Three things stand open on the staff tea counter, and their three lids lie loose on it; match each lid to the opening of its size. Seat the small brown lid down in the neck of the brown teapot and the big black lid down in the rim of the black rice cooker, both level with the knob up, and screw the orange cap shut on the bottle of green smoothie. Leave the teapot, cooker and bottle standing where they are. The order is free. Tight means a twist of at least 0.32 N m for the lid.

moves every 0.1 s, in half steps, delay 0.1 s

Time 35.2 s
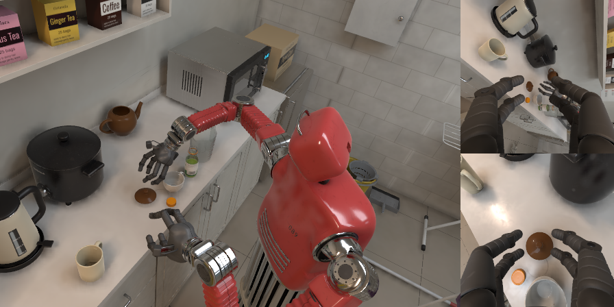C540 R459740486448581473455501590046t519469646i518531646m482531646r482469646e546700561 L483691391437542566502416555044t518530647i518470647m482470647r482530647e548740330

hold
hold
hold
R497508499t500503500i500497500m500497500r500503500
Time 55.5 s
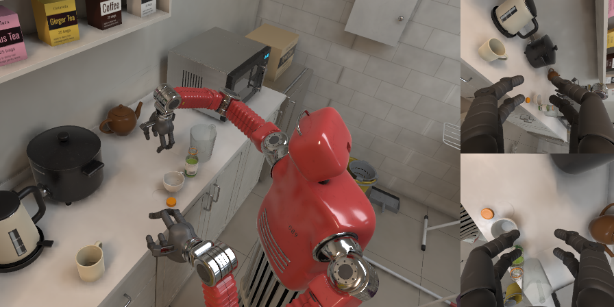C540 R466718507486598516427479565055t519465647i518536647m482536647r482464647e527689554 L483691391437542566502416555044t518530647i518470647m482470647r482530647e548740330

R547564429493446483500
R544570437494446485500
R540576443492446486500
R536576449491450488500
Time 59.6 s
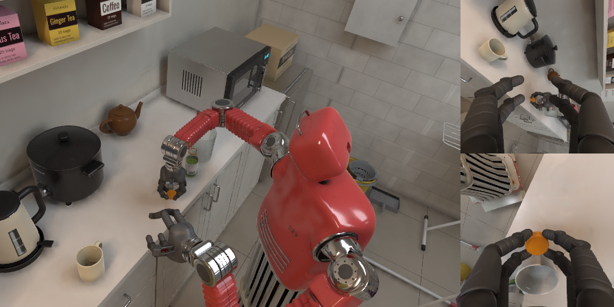C540 R484750480500600500400500495014t520486645i518516645m482517646r482483646e525700551 L483691391437542566502416555044t518530647i518470647m482470647r482530647e548740330

R506392510
R509398522500498500500
R517414549500498500500
R527436573500498500500
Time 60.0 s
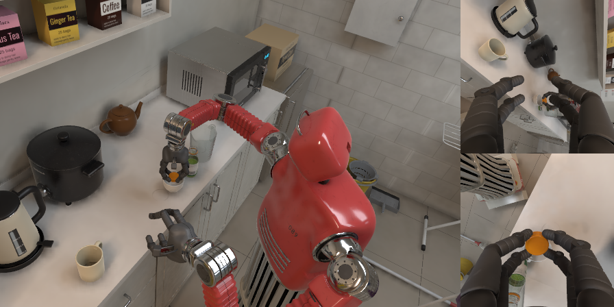C540 R485731484500600500400500493014t520486645i518516645m482517646r482483646e525695551 L483691391437541566502416555044t518530647i518470647m482470647r482530647e548740330

R534462590500498500500
R537484599
R536494602499498498500e626404536
R536496600e622414520
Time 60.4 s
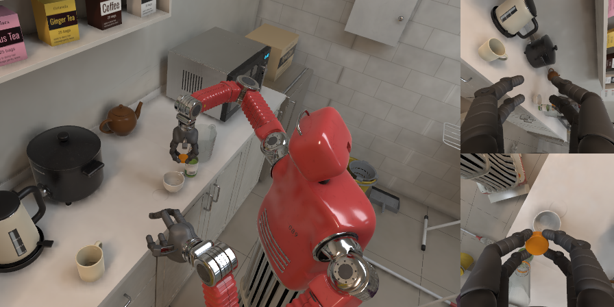C540 R493725506500600500400500492014t520486645i518516645m482517646r482483646e551673564 L483691391437541566502416555044t518530647i518470647m482470647r482530647e548740330

R533498594500498500500e609432508
R532498586t498519491i501471485m501469484r501531484e591452500
R522496560e559472498
R512498534502498499500e532484498
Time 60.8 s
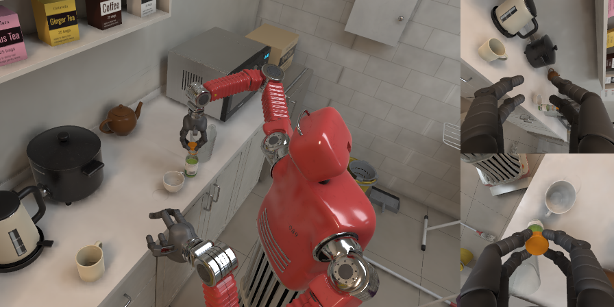C540 R499724524500600499400500491014t520486645i518516645m482517646r482483646e571662564 L483691391437541566502416555044t518530647i518470647m482470647r482530647e548740330

R504498516502498499500
R503498507
hold
hold
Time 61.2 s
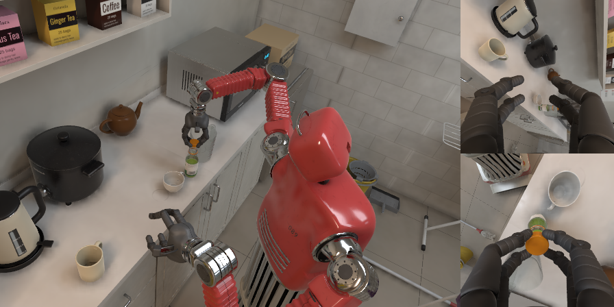C540 R500725526500600500401500490014t520486645i518516645m482517646r482483646e573661564 L483691391437542566502416555044t518530647i518470647m482470647r482530647e548740330

Ri501471485m501469484r501531484
Ri501471485m501469484r501531484
Ri501471485m501469484r501531484
Ri501471485m501469484r501531484
R500500500t498520490i501470484m501467482r501532483
R500506500t498521490i501469483m501466481r501533482
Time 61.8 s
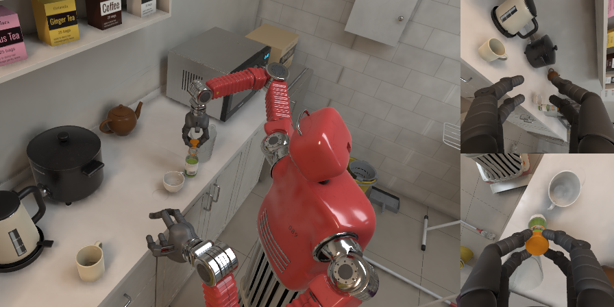C540 R500725526500600500401500490014t519486645i518516645m482517646r482483646e572661564 L483691391437542566502416555044t518530647i518470647m482470647r482530647e548740330

R500514500i501468483m501466481r501533482
R500524500i501469483m501466482r501533482
R498528501i502469483m502466481r502533482
R500524500i502469483m502466481r502533482
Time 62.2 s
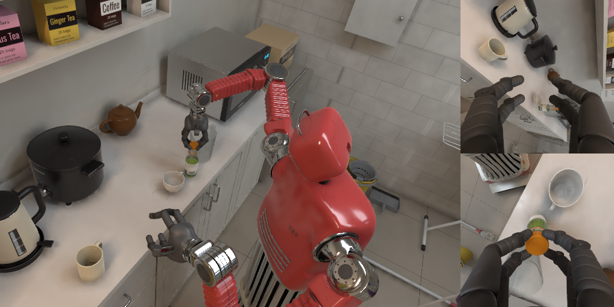C540 R500730526500600500401500490014t519486646i518515645m482517646r482483646e572661564 L483691391437542566502416555044t518530647i518470647m482470647r482530647e548740330

R500518500i502469483m502466481r502533482
R502516499i502468483m502466482r502532483
R500512500i502468483m502466482r502532483
Ri502469484m502467482r502532483
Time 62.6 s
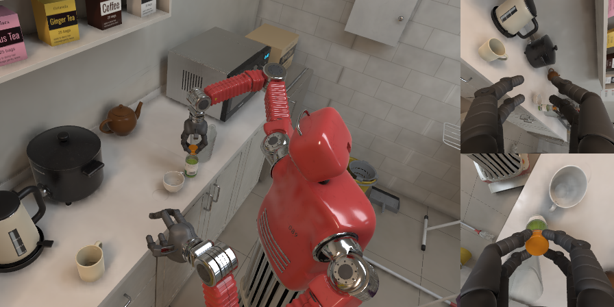C540 R500733526500600500401500490014t519486645i518515645m482517646r482483645e571661564 L483691391437541566502416555044t518530647i518470647m482470647r482530647e548740330

Ri502469484m502467482r502532483
R501506502i502469484m502466482r502532483
Ri502469484m502466482r502532483
R500506500500502500500i502469484m502467482r502532483
R500510500500512500500i502469484m502467482r502532483
R501514502500524500500i502469484m502467482r502532483
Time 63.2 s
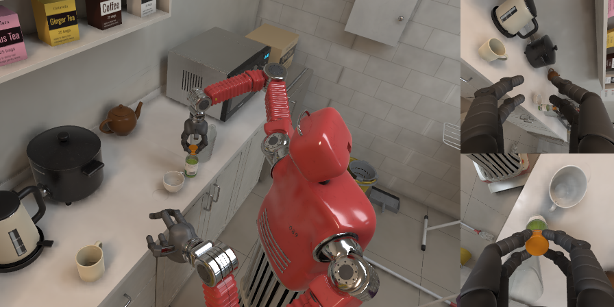C540 R500733526500600500400500490014t519486645i518515645m482517646r482483645e571661564 L483691391437541566502416555044t518530647i518470647m482470647r482530647e548740330

R501516502499542498500i502469483m502467482r502532483
R501518502499562498500t499522489
R500518500499584498500
R501518502499600498500e496498500
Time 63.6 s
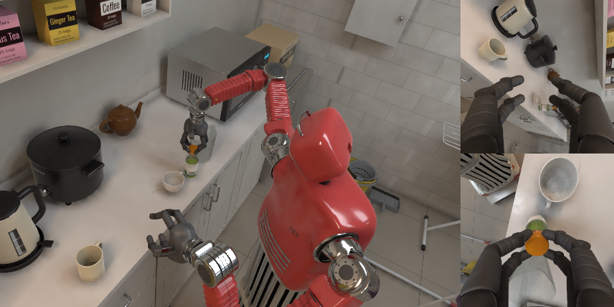C540 R500733526499600500404499528013t520486645i518515645m482516645r482483645e571660564 L483691391437541566502416555044t518530647i518470647m482470647r482530647e548740330

R501518502499608498500e496498500
R500518500499610498500e496500501
R500518500500612500500
R500518500500608500500
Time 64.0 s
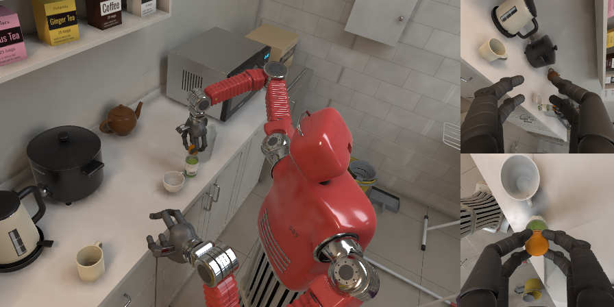C540 R499733526500600500451500587013t520486645i518515645m482516645r482483645e571659563 L484691391437541566502416555044t518530647i518470647m482470647r482530647e548740330

R500518500497612499500
R500518500497612499500
R501518502499610498500
R500518500499610498500
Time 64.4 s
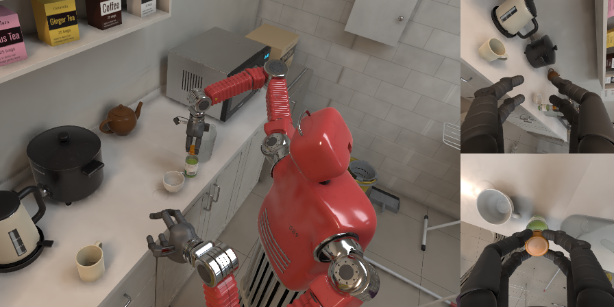C540 R500733526499600500519500598013t520486645i518515645m482516645r482484645e571657563 L484691391437541566502416555044t518530647i518470647m482470647r482530647e548740330

R500518500499610498500e493498499
R500520500500610500500e496498500
R500520500500612500500e493496499
R500520500497612499500
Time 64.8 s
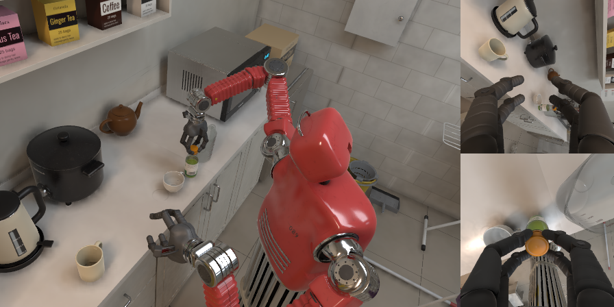C540 R500733526499600501583500555013t520486645i518515645m482516645r482484645e571655562 L484691391437541566502416555044t518530647i518470647m482470647r482530647e548740330

R500520500497610499500
R500520500499610498500
R500520500499610498500
R498520501499602498500
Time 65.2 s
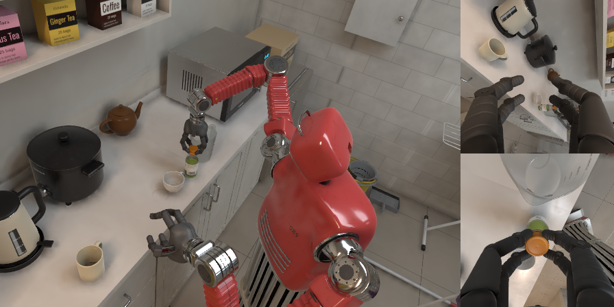C540 R500734526499600500597501477013t520486645i518515645m482516645r482484645e570652561 L484691391437541566502416555044t518530647i518470647m482470647r482530647e548740330

R500520500500566500500
R501520502500524500500
hold
R498518501497502499500
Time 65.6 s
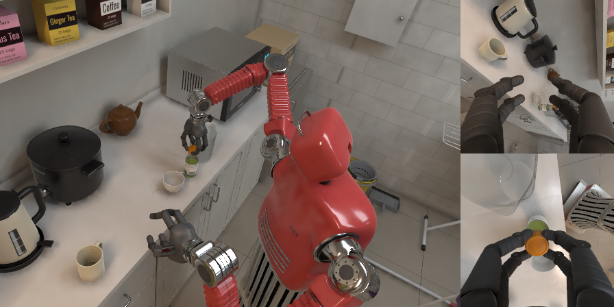C540 R500734526499600501576501435013t520486645i518515645m482516645r482483645e570650560 L484691391437541566502416555044t518530647i518470647m482470647r482530647e548740330

hold
hold
R500522500499518498500e491510504
R499526503499534498500e491510504
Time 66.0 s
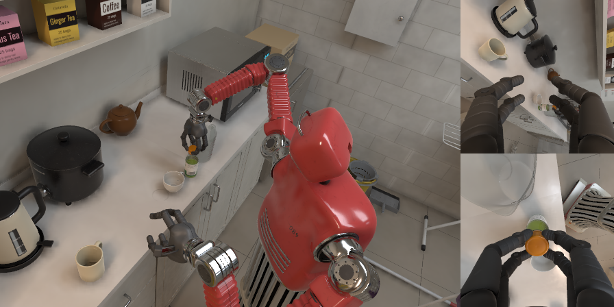C540 R500734526499600500574501433013t520486645i518515645m482516645r482484645e570650560 L484691391437541566502416555044t518530647i518470647m482470647r482530647e548740330

R499530503499542498500
R500532500499544498500
R499532503499550498500
R499532503499558498500
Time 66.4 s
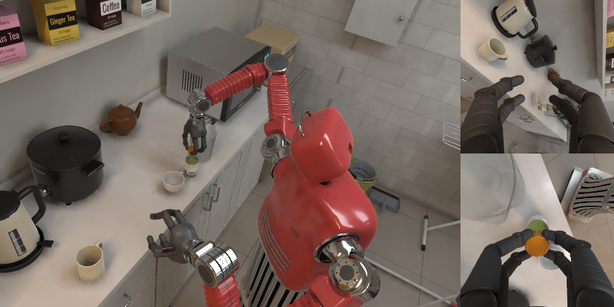C540 R500734525499600500554501416013t520486645i518515644m482516644r482483644e570650560 L484691391437541566502416555044t518530647i518470647m482470647r482530647e548740330

R499532503499560498500
R499530503499556498500
R501530504499536496500
hold
